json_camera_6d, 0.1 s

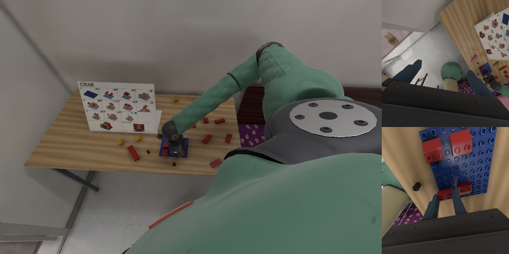R -56 136 873, 14 58 80, 6 -81 58, 30. L -675 -64 331, 0 58 82, 78 -51 37, 110. Head -39 54. Camera 1552, 1 -58 -82
{"right": {"position": [-0.056, 0.136, 0.873], "rotation": [-0.988, 0.033, 0.154, 0.063, -0.813, 0.579], "gripper": 0.030}, "left": {"position": [-0.675, -0.064, 0.331], "rotation": [-0.631, -0.634, 0.447, 0.776, -0.512, 0.368], "gripper": 0.110}, "head": [-0.683, 0.949]}

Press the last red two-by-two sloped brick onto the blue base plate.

{"right": {"position": [-0.056, 0.142, 0.882], "rotation": [-0.987, 0.033, 0.155, 0.063, -0.813, 0.579], "gripper": 0.000}, "left": {"position": [-0.675, -0.064, 0.331], "rotation": [-0.631, -0.634, 0.447, 0.776, -0.512, 0.369], "gripper": 0.110}, "head": [-0.681, 0.949]}
